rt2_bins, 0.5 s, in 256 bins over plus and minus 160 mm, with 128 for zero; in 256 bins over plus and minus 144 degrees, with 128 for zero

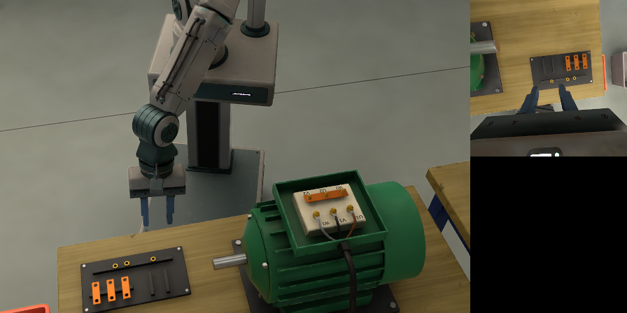R 651 -6 176, 27 -1 -96, 28 -96 9, 38. Camera 1323 197 1128, -67 -4 -74, -9 100 3

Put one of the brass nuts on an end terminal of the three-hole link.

0 131 113 55 128 140 128 196
